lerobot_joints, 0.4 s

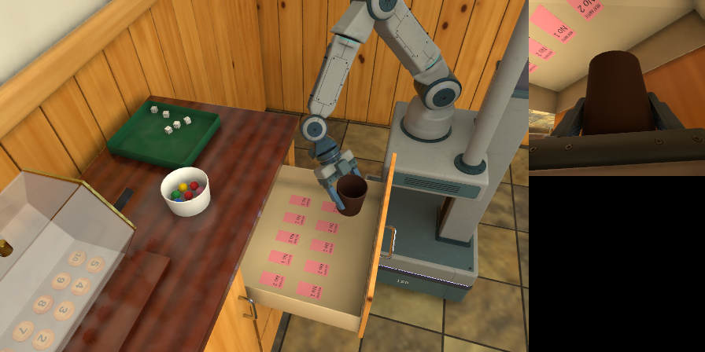R joints -22 33 31 115 30 49 -119, 239 400 166, -57 30 -77, -53 -85 6, 78. Torso joints 358. Camera 174 1133 1034, 27 -63 -73, -94 -32 -8
{"j1.pos": -22.3, "j2.pos": 32.9, "j3.pos": 31.3, "j4.pos": 115.2, "j5.pos": 30.4, "j6.pos": 49.2, "j7.pos": -118.9, "grip.pos": 71, "t1.pos": 358.0}

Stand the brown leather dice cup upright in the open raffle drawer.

{"j1.pos": -24.6, "j2.pos": 46.8, "j3.pos": 31.3, "j4.pos": 114.2, "j5.pos": 25.2, "j6.pos": 45.2, "j7.pos": -133.9, "grip.pos": 62, "t1.pos": 357.8}
